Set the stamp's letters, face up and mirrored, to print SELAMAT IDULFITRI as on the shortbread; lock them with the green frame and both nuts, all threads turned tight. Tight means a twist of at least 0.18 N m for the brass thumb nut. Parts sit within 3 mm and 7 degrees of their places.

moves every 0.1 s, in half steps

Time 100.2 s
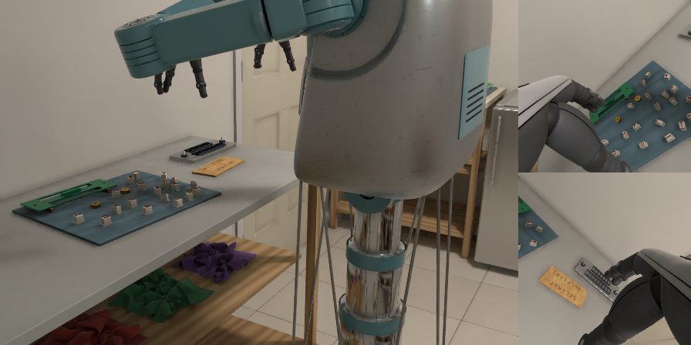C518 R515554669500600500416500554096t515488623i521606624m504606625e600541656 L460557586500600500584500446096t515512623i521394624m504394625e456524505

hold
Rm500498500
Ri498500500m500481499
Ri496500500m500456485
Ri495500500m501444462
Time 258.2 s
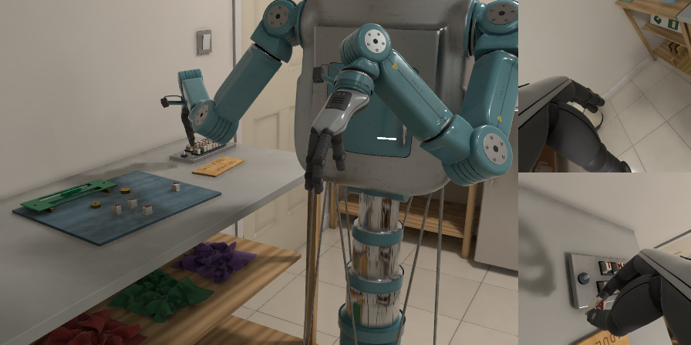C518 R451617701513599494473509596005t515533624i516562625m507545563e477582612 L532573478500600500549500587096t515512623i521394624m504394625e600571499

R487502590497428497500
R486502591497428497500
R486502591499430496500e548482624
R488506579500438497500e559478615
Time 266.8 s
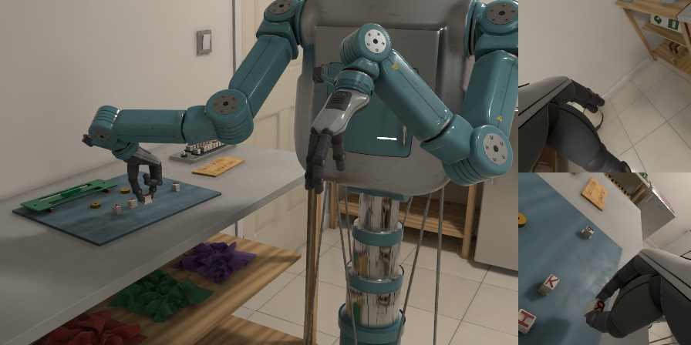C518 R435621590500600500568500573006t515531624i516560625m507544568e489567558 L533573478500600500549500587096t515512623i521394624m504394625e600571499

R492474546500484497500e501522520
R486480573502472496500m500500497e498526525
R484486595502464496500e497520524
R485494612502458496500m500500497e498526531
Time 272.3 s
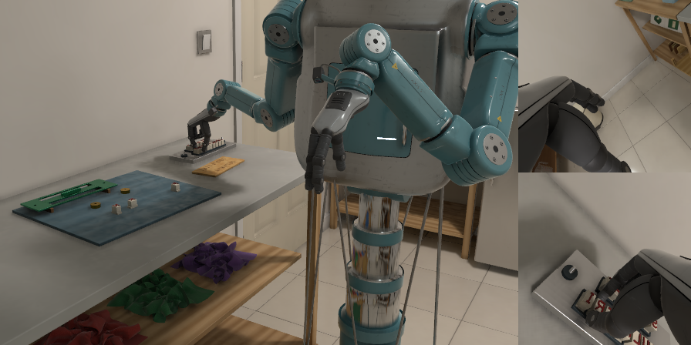C518 R455628720500600500414500552009t515530624i516562625m507545563e518583651 L533573478500600500549500587096t515512623i521394624m504394625e600571498

R500476500t500498500i500502500e496500498
R499456498t500494500i499506500m500500502
R490456488t500490500i500511500m500499505
R481468474t500485500i500516500m500499504
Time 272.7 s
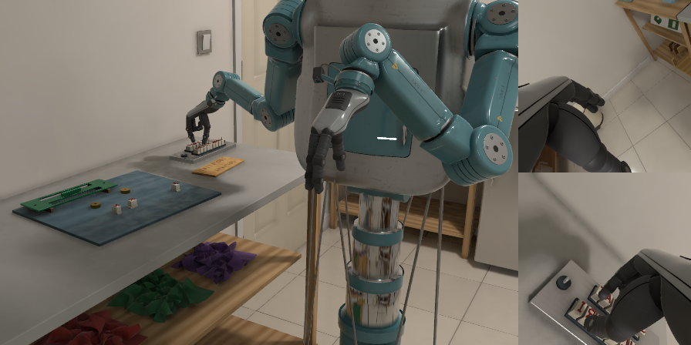C518 R454621719499600500415499552017t515524624i515568625m507544565e518583651 L533573478500600500549500587096t515512623i521394624m504394625e600571498

R461478449500502500500t500483500i500518500m499499507
R448484426t500482500i500518500m499500506
R434492407500502500500t500482500i500518500m499500506
R426498398500504500500t500485500i500514500m500500503
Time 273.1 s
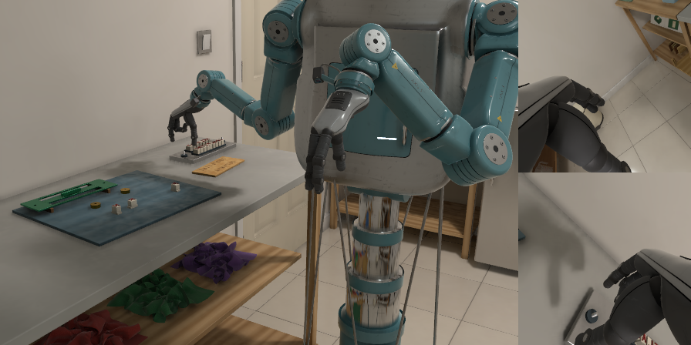C518 R442617701499600500415499553053t515501625i515593626m506543573e514587644 L533573478500600500549500587096t515512623i521394624m504394625e600571499

R423500395t500488500i500510500e457522440
R423500392499502498500i500506499e452518438
R423500392499502498500
R423500395500502500500
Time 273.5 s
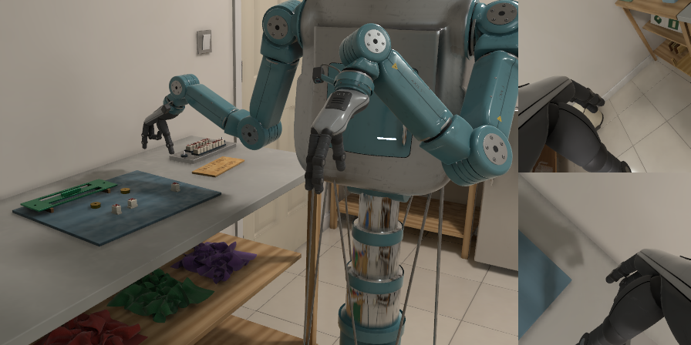C518 R425617678500600500417500555066t515492624i515601625m506543574e505591631 L532573478500600500549500587096t515512623i521394624m504394625e600571498

R423500395498502501500i500501500
R423500392498502501500
R423500392500502500500
R423500395500502500500
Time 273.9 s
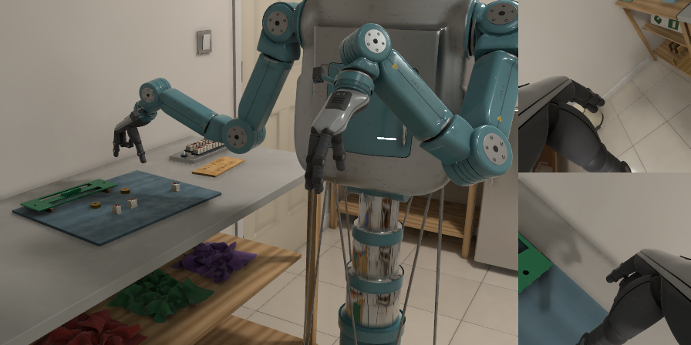C518 R408617655500600500418500557066t515491624i515602625m506543574e495591619 L532573478500600500549500587096t515512623i521394624m504394625e600571498

R423500395500502500500
R425500393500504500500
R425504393
R424510396498502501500
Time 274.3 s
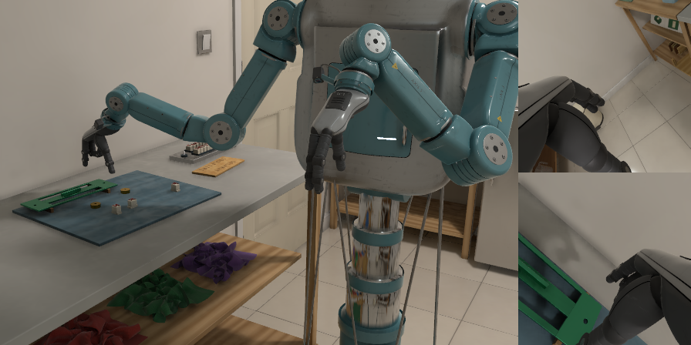C518 R392618632500600500419500559066t515491624i515602625m506543574e483586607 L533573478500600500549500587096t515512623i521394624m504394625e600571498

R434520407498502501500
R445526420
R460524444
R476520465
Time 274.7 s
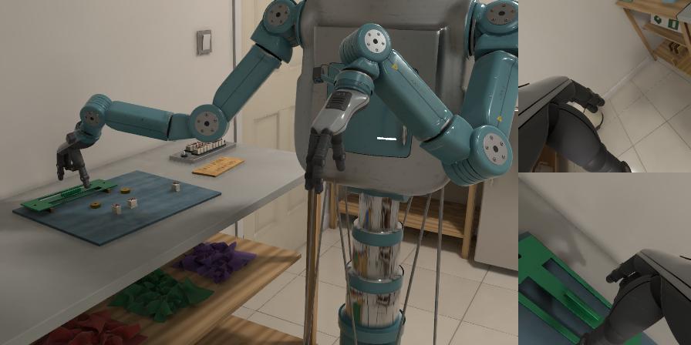C518 R381623617500600500420500559066t515491624i515602625m506543574e474580600 L532573478500600500549500587096t515512623i521394624m504394625e600571498

R489512483
R496504495
R500500500500500500500
hold
R500504500t500504500i500498500
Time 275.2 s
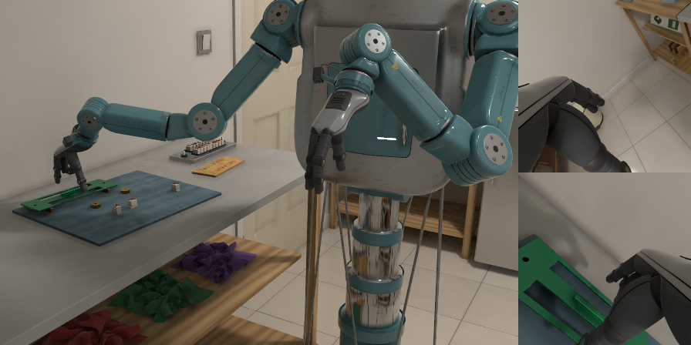C518 R380624615500600500420500559066t515492624i515602625m506543574e473578599 L533573478500600500549500587096t515512623i521394624m504394625e600571498

R500522500t500506500i500495500
R501538502500502500500i500495500
R501532502t500505500i500495500
R500516500t500506500i500494500
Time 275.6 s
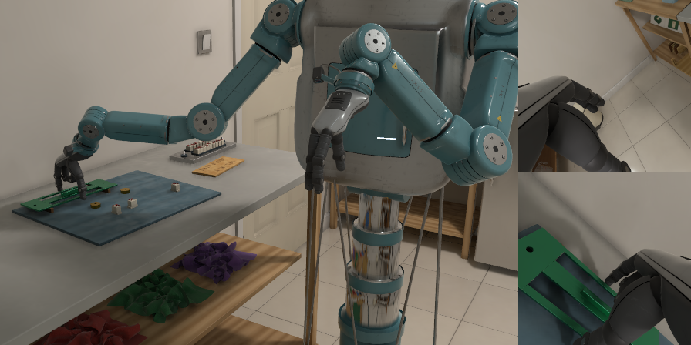C518 R380630615500600500420500560057t515498624i515596625m506543574e473579599 L532573478500600500549500587096t515512623i521394624m504394625e600571498

R500506500t500506500i500494500
R500502500t500506500i500498500
Rt500504501i500496501
Rt500509501i500491501m500500498
Rt500513501i500485501m500500497
Rt501514501i501485501m500500497
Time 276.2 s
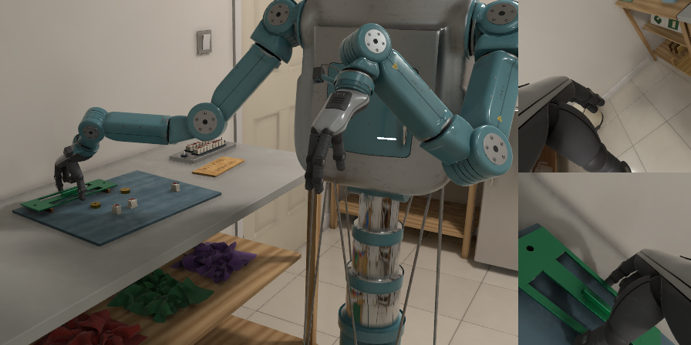C518 R380630615500600500420500560051t515502625i515593625m506543573e473579600 L533573478500600500549500587096t515512623i521394624m504394625e600571498

Rt501514500m500500497
Rm500500497
Rt500514500m500500497
hold
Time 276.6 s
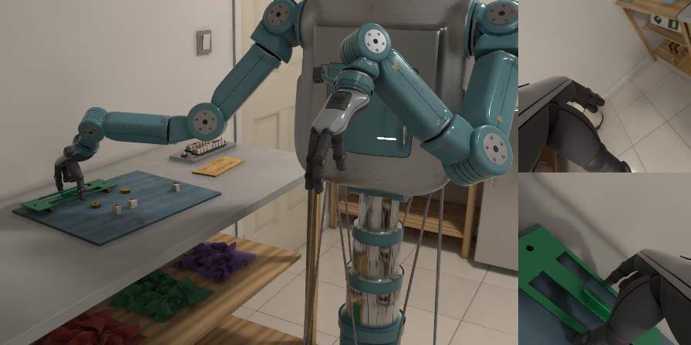C518 R380630615500600500420500560050t515502625i515592626m506543568e473579600 L533573478500600500549500587096t515512623i521394624m504394625e600571498

R500486500m500500497
R500458500
R504444507
R513452518500498500500m500500497
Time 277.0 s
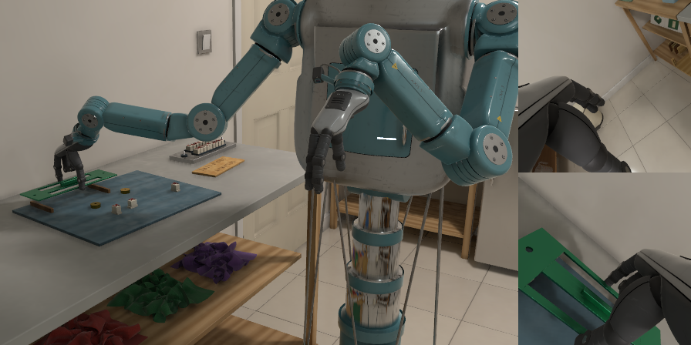C518 R381622616500600500420500560050t515502624i515592626m506543566e473579599 L532573478500600500549500587096t515512623i521394624m504394625e600571498

R527468540
R542476564500498500500
R554484585500496500500m500501499
R564492600500496500500
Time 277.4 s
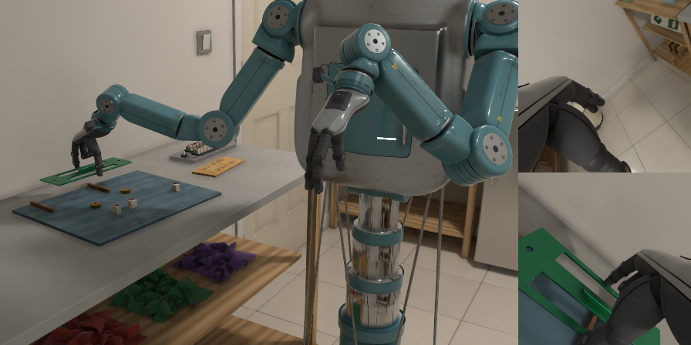C518 R390618631500600500418500558051t515502624i515592626m506544563e480584604 L532573478500600500549500587096t515512623i521394624m504394625e600571498

R570496606500496500500
R572498609502496499500
R572500609
R572500609500498500500
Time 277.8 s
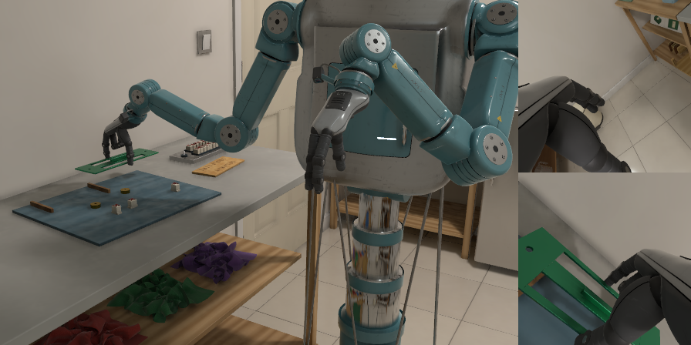C518 R404618652500600500417500556051t515502624i515592626m506544563e490590616 L532573478500600500549500587096t515512623i521394624m504394625e600571498

R572500609500498500500
R572500609502498499500
R569498609500498497500
R569498609
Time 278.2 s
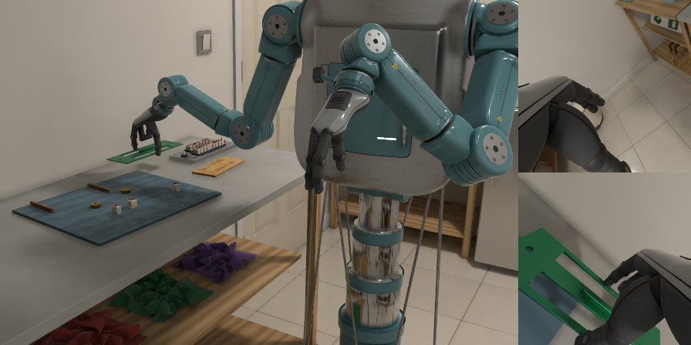C518 R422617679500600500416501554051t515502624i515592626m506544563e499591628 L532573478500600500549500587096t515512623i521394624m504394625e600571498

R572500609500498500500
R572500609
R572498609
R571498608
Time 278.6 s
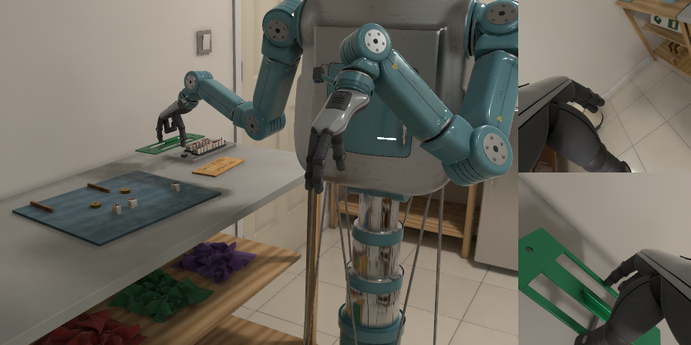C518 R437617702500600500415500553051t515502624i515592626m506544563e508587642 L532573478500600500549500587096t515512623i521394624m504394625e600571498

R571500608
R571502608502498499500t502514500i500486500m500501500
R566510602e517464554
R558520590e509466545
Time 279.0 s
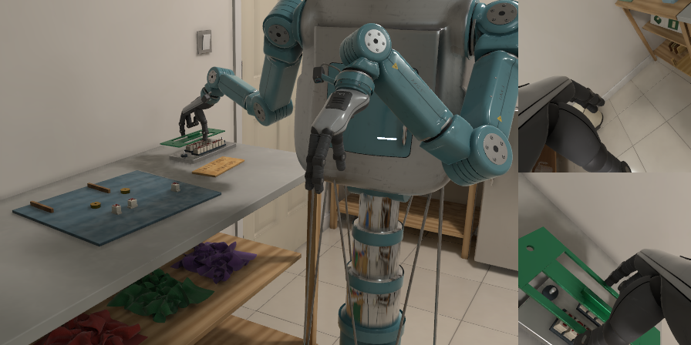C518 R452619725501600500415501553051t516502624i515592625m506545563e513580655 L533573478500600500549500587096t515512623i521394624m504394625e600571499

R546524569e506470535
R531520545
R518514524
hold
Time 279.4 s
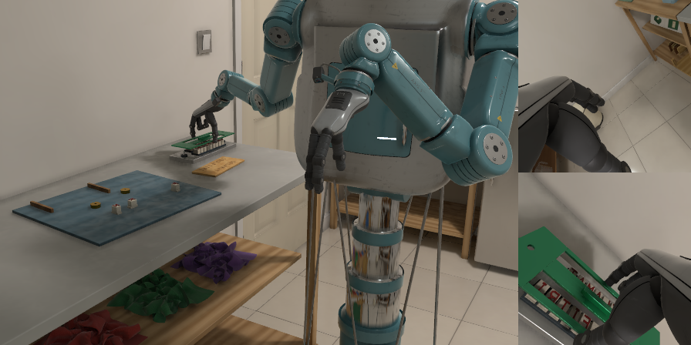C518 R458623733501600500415501553051t516502624i515592625m506545563e514575661 L532573478500600500549500587096t515512623i521394624m504394625e600571499

R500502500t499514501
hold
R500500500
hold
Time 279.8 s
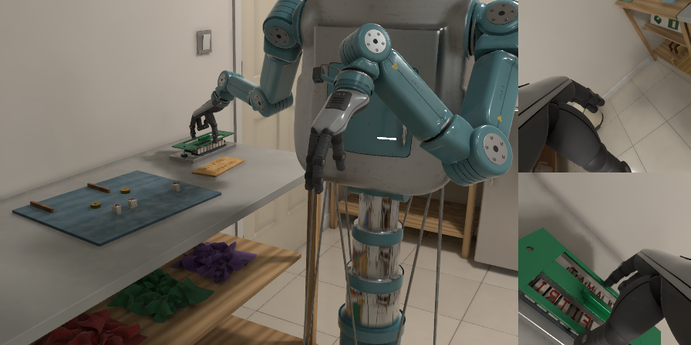C518 R458623733501600500415501553052t515502625i515592625m506545563e514575661 L532573478500600500549500587096t515512623i521394624m504394625e600571499

R498500501498500501500
R497506503498498501500
R497508503498498501500
R498508501
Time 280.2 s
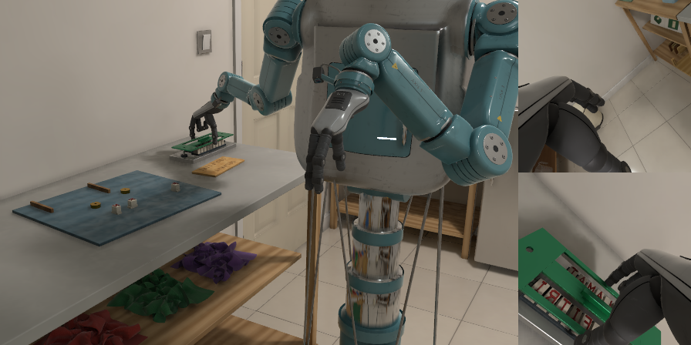C518 R458625734500600499415500552052t515502625i515592625m506545563e513574661 L532573478500600500549500587096t515512623i521394624m504394625e600571499

R500508500
R500508500
R500510500
R500510500
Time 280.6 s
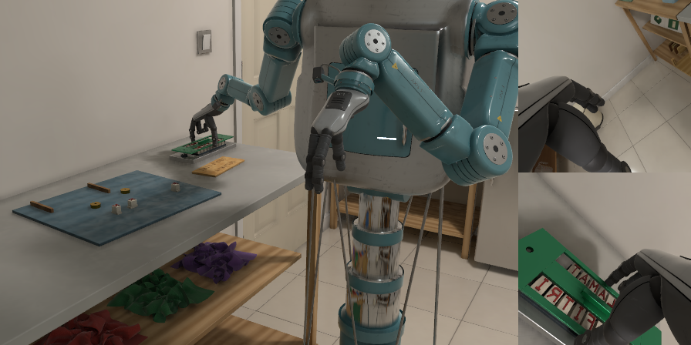C518 R458627734500600499415500552052t515502625i515591625m506545563e513574661 L532573478500600500549500587096t515512623i521394624m504394625e600571499

R500508500
R500508500
R500508500
R499508498
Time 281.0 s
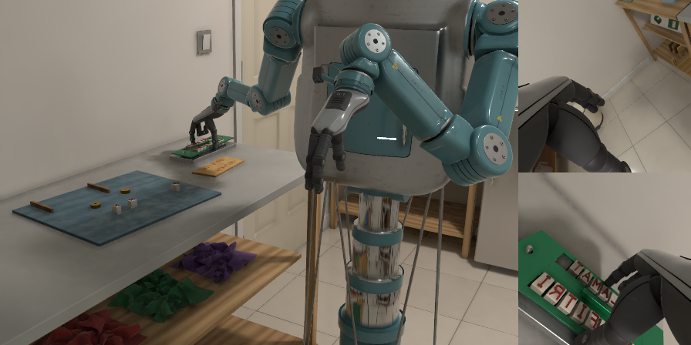C518 R458629734500600499415500552052t515502625i515591625m506545563e512574661 L532573478500600500549500587096t515512623i521394624m504394625e600571499

R499508498
R500506500
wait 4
R501500502
hold
hold
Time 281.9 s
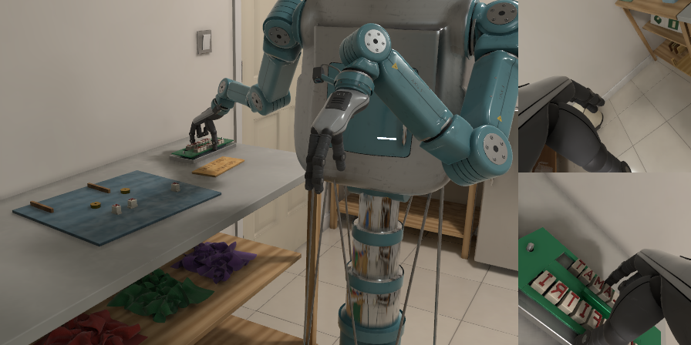C518 R458630734500600499415500552052t515501625i515592625m506545563e512574661 L532573478500600500549500587096t515512623i521394624m504394625e600571499

hold
Rt500507500i501493500
Rt501500500i500499500
Rt500499500i500501500
R500496500t500498500i500502500
R500480500t500498500i500502500
R500462500t500498500i500502500
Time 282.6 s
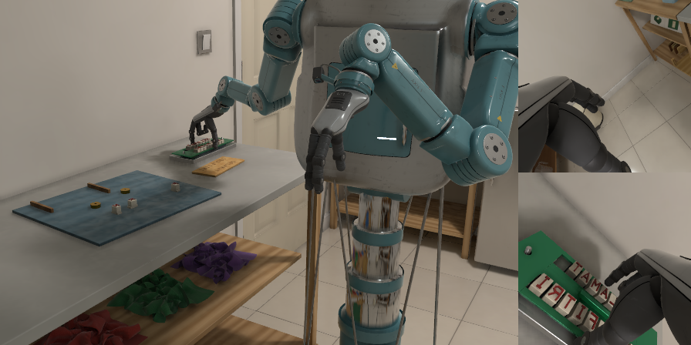C518 R457627734500600499415500552056t516499625i515594625m506545563e513574661 L532573478500600500549500587096t515512623i521394624m504394625e600571499

R503446500t500493500i500507500m500499504
R503440500m500498507
R500460500i500505500m500498507
Rm500500506
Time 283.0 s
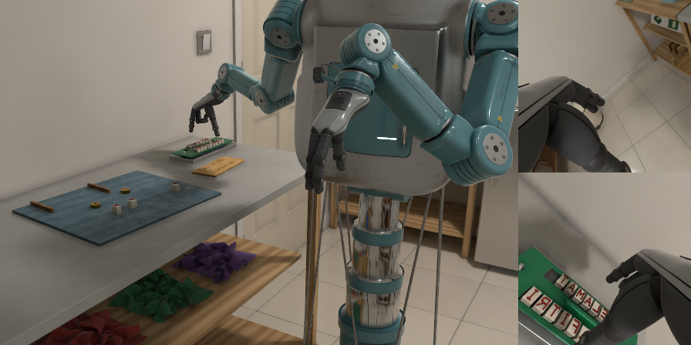C518 R458617734500600499415500552065t516492624i515602625m506543570e515573662 L533573478500600500549500587096t515512623i521394624m504394625e600571499

Rm500500505
hold
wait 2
Rt499498499i500502499
Rt500497499i501503499
